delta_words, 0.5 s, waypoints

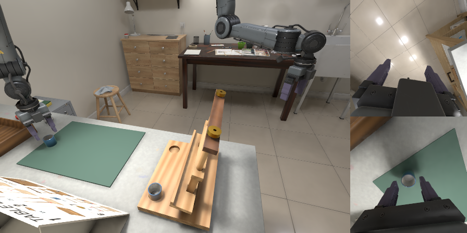R -574 441 565, 0 100 0, 60 0 80, 56. L 488 344 659, 0 100 0, -87 0 -49, 94. Base. Camera 513, -2 56 83, 100 4 0

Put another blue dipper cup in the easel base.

R down 37 away 1 tipaway 0 L right 0 B500500500
